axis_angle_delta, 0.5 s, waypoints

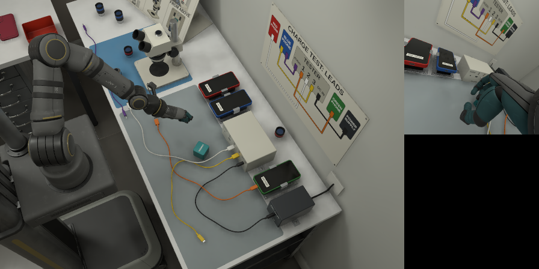R 475 74 96, 24 10 -97, 75 -65 12, 11, tips 14 23 91, 14 56 92, 5 37 62. Base. Camera 215 -637 1300, 22 45 -87, 90 -43 0

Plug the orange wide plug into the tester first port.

position: -0.6 1.6 -0.1; rotation: 0.17 0.10 0.98 5.6; thumb: 0.0 0.0 0.0; index: 0.0 0.0 0.1; middle: 0.0 0.0 0.0
